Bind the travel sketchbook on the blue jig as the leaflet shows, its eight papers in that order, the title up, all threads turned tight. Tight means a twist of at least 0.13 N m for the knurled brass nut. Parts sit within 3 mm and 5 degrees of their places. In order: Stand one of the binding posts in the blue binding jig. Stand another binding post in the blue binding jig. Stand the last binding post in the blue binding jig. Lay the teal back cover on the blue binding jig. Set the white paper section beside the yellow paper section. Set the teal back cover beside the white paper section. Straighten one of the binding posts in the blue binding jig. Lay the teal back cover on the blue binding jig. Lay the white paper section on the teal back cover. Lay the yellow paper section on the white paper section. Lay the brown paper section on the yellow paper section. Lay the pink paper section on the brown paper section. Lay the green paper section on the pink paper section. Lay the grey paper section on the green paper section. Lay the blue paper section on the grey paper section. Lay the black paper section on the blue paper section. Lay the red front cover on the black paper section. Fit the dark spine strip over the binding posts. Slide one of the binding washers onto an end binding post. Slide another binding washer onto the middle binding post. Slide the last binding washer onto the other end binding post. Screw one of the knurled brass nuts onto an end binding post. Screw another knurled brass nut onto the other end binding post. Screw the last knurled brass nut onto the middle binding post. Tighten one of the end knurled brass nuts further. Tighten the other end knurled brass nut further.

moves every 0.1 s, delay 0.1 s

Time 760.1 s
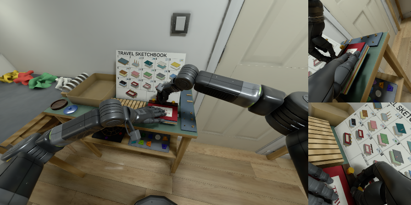C543 R513593352496600500451498587005t523539623i523557625m505562626r490542556l478542551e595550289 L495605318509599508423512438030t556396575i527357596m505347602r482355598l460377585e400586282 E504533

R502500500501476500500t496498500i500501500m500500499
R502500500501461500500t498496500i500504500m500504500 Lm500522518
R502499501502453500500t498495500i500505500m500505500
R501499501502451500500m500503500 Lm501522518
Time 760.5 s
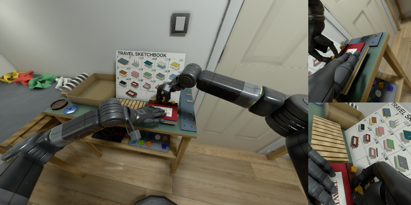C543 R514594352496600500430497571015t517532624i523561625m505564626r490542556l478542551e595552289 L495605319509599508423512438030t556396575i527357596m504347602r482355598l460377585e400586282 E504533

R501500501503450500500t499497499i500501500m500500499 Lm501522518
R500500500503452500500m500499500
R500500500502466501500t500500499i500499500m500499500e474502510 Lm501522519
Rt500501500
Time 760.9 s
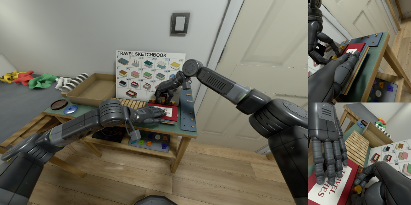C543 R514593353496600500401496516022t516528623i523564625m505566625r490542556l478542551e587558292 L495605319509599508423512438030t556396575i527357596m504347602r482355598l460377585e400586282 E504533

hold
Rt500501501 Lm500521518
hold
R500494500t500495501i500505500m501504500r500499502l501498502
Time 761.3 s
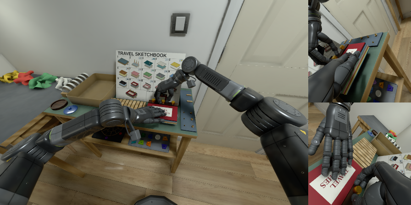C543 R514593353495600500400495502020t516529624i523563625m505566625r490542556l478542551e584557294 L495605319509599508423512438030t556396575i527357596m504347602r482355598l460377585e400586282 E504533

R500485500t499493501i500506500r500498506l500498505
R508480498t499494501r500499505l500499504
R521482495t499498500l500499506
R532490494r500500505
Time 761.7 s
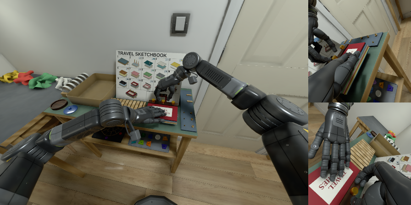C543 R515589352495600500400495502031t515523625i523569625m506570625r490541561l478540555e584555294 L495605319509599508423512438030t556396575i527357596m505347602r482355598l460377585e400586282 E504533

R534496493l501499504
R527503494499500500500r500500504
R516508496
R507513498 Lm501520518
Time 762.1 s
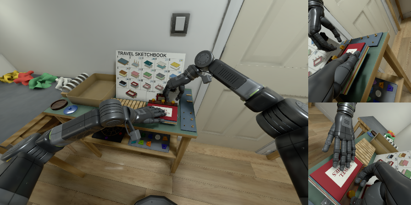C543 R526588350495600500400495502031t515524624i523569625m506570625r490540565l479539559e593556290 L495605319509599508423512438030t556396575i527357596m504347602r482355598l460377585e400586282 E504533

R502515500e502504499
R501512500
R500506500 Lm500520518
Lm500520517
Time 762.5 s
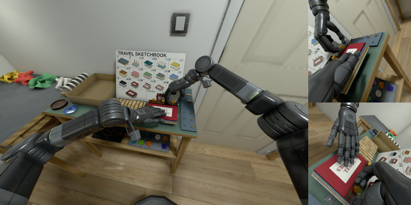C543 R527592350495600500400495502031t515524624i523569625m506570625r490540566l479539560e594557289 L495605318509599508423512438030t556396575i527357596m505346602r482355598l460377585e400586282 E504533

Lm500521518
Lm500519517
Rt500503500i500498500m501497500 Lm501520517
Ri501500500m501499499
R501500500t501509498i500497499m500496498r500500498l500501498
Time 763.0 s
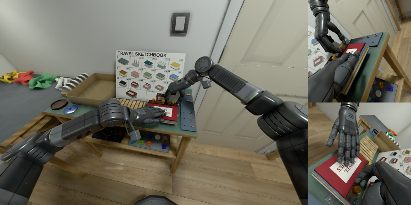C543 R527593350495600500400495502028t515525624i523568625m506568625r490540566l479539560e594558289 L495605319509599508423512438030t556396575i527357596m504347602r482355598l460377585e400586282 E504533

Rt500503500i500497500m500496500r500499500l500501500
Rt500503501r500500501 Lm500520517
Rt499501501i500498501m500497501l500500501
Rt500503500i500496500m500496500
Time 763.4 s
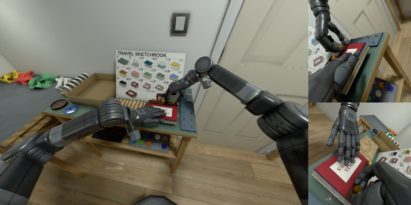C543 R527593350495600500400495502020t515530625i524565625m506564625r490540566l479540559e594558289 L495605319509599508423512438030t556396575i527357596m504347602r482355598l460377585e400586282 E504533

Rt500505500i500496500m500495500
Rt500505500i500495500m500495500
Rt500499500i500496500m500501500
Rt500502499i500499500m500498499
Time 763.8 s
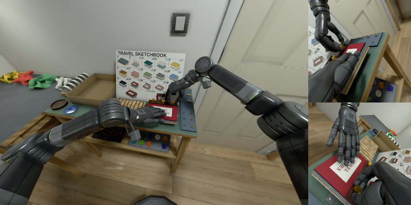C543 R527593350495600500400495502014t515533625i524561626m506561626r490540566l478539559e594558289 L495605319509599508423512438030t556396575i527357596m504347602r482355598l460377585e400586282 E504533

Rt501512496i499496498m500494497r500500498l500500499
Rt502519494i499493497m499490496r500500497l501500497
hold
R500499499500503500500i499493498r500500497
R500499499499519500500r500500497l501500498
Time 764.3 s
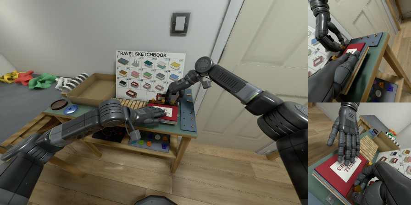C543 R527593350495600500400495502011t516535624i524560625m506560625r490540564l479539557e594558289 L495605319509599508423512438030t556396575i527357596m504347602r482355598l460377585e400586282 E504533

R500499499498537500500l500500498
R500499499498548500500r500500497l500500498
R500499500498550500500r500500497l500500498e524484485
R500499500498550500500
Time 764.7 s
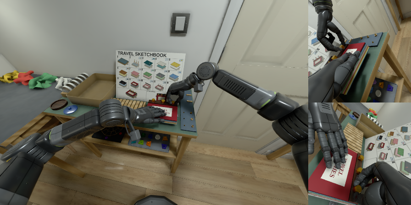C543 R527593350496600500412497547010t512535624i524560625m506560625r490540560l479540555e602557285 L495605319509599508423512438030t556396575i527357596m504347602r482355598l460377585e400586282 E504533

R500499500498548501500t507517494i498492497m500490496r500501497l500501498e506488496
R500499500498549501500t509520493i497491497m500489495l500501498e497496502 Lm501520517
R500499500498552500500t510522491i497490496m500488494
R499498500498554500500t511522492i497489496m500489495r499501499l500501499
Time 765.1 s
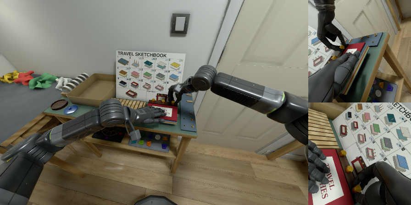C543 R527594350495600499457499590008t509537623i524560625m506559625r491541557l479540552e605552283 L495605319509599508423512438030t556396575i527357596m504347602r482355598l460377585e400586282 E504533

R499498500498554500500i497488495
R498498500497554500500t513521492i497487495m499492497r499501499l500501499
R496498500497554500500e458487521 Lm501519517
R496498500498542500500t514519492r500502499e464486516
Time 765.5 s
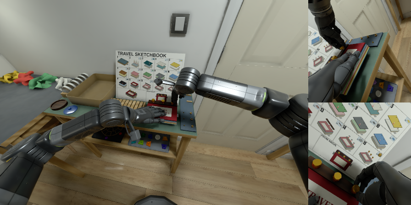C543 R528594350495600499525502597002t509539623i524560625m506552622r490542556l478542551e596550288 L494605319509599509423512438030t556396575i527357596m504347602r482355598l460377585e399586282 E504533

R496497500499524499500t516520492i497486495m500496498
hold
Rt517519492i498486495
Rt517520492
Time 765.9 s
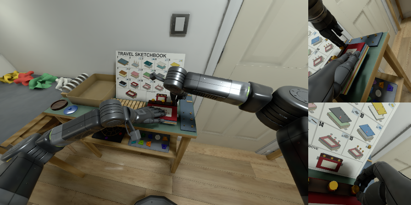C543 R528594350496600500552502585000t508540622i523559625m506551622r490543556l478542551e587547292 L494605319508599508423512438030t556396575i527357596m504346602r482355598l460377585e399586282 E504533

R499499500500500500500t517520492i498485495m500495498
Rt508520492i498489496
Lm502520518
hold
hold
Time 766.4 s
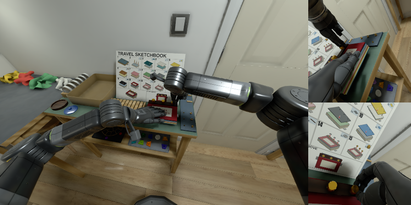C543 R529594350496600501553501585000t509541622i524559625m506551622r490543556l478542551e588547292 L495605319508599508423512438030t556396575i527357596m504346601r482355598l460377585e400586282 E504533

Lm501520518
R500499500500500500500
hold
Rt509520492i498489496
hold
Rt509518492m499495498 Lm501520517
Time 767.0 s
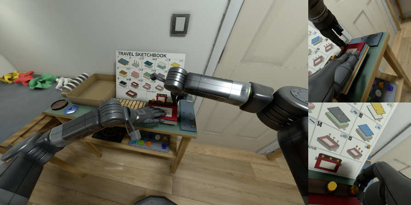C543 R529594351497600501553501585000t509542622i524558625m506552623r490543556l478542551e588547292 L495605319509599508423512438030t556396575i527357596m505346602r482355598l460377585e400586282 E504533

R500499499500500500500
Rt509517492m499496498
hold
hold
Rt507514493 Lm501520517
